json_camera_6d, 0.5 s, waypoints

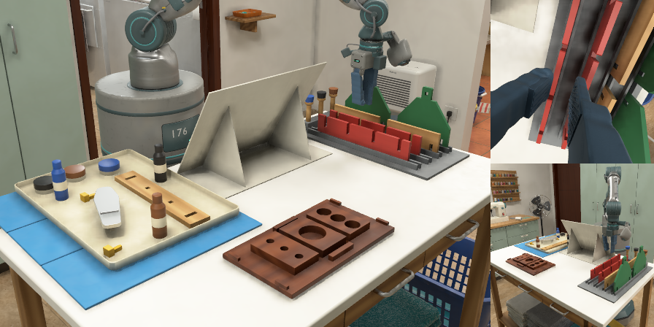R 346 -182 1626, -1 91 41, 73 -28 63, 23. Base. Camera 1513, -1 -91 -41
{"arm": {"position": [0.346, -0.182, 1.626], "rotation": [-0.684, -0.305, 0.663, 0.730, -0.275, 0.626], "gripper": 0.023}, "base": [0.000, 0.000, 0.000]}

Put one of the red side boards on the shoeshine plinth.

{"arm": {"position": [0.346, -0.151, 1.640], "rotation": [-0.684, -0.300, 0.665, 0.730, -0.278, 0.625], "gripper": 0.023}, "base": [0.000, 0.000, 0.000]}
